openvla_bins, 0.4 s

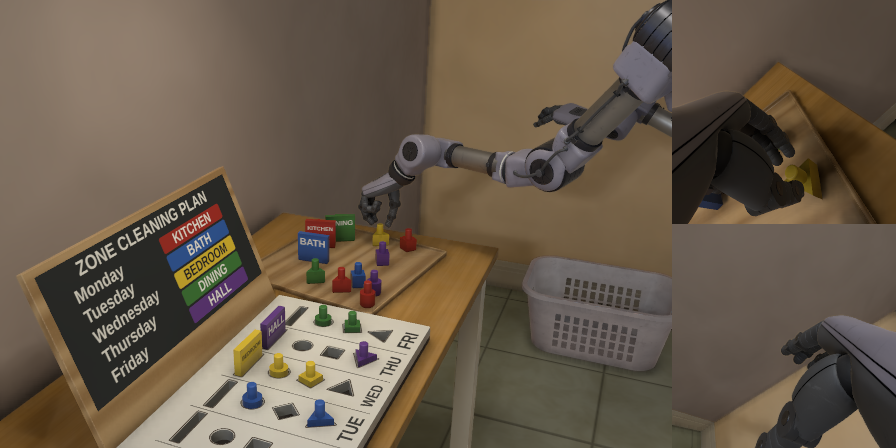R 589 -234 1977, -8 42 90, -60 -74 29, 96, tips 15 -12 123, 26 105 124, 5 106 125, -16 106 122, -40 102 103. L 110 -10 1797, 0 93 38, 84 21 -50, 25, tips 15 -27 125, 22 -67 126, 5 -67 125, -11 -40 66, -27 -38 59. Base. Camera 745, 0 -92 -38

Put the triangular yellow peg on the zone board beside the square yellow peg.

128 128 128 128 128 128 255 128 128 128 128 128 128 128 128 128 128 128 128 128 128 128 128 137 132 129 128 128 25 128 122 128 127 136 128 128 134 128 128 128 128 128 128 128 128 128 128
